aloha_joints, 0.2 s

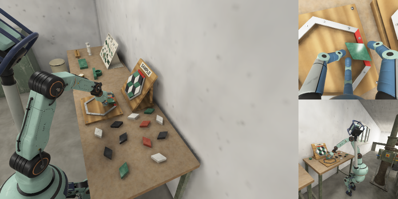R joints -44 17 107 -9 18 96, 397 418 51, 32 40 -86, 70 -71 -8, 45, tips 0 -15 146, 53 31 147, -13 8 146. Torso joints 151. Base. Camera 278 -595 871, 33 70 -63, 91 -41 3
[-0.775, 0.294, 1.861, -0.158, 0.316, 1.681, 0.32, 0.000, -0.015, 0.146, 0.053, 0.031, 0.147, -0.013, 0.008, 0.146, 0.151, 0.000, 0.000, 0.000]

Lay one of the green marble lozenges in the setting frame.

[-0.765, 0.317, 1.861, -0.151, 0.293, 1.669, 0.32, 0.000, -0.016, 0.146, 0.053, 0.031, 0.147, -0.014, 0.008, 0.146, 0.151, 0.000, 0.000, 0.000]
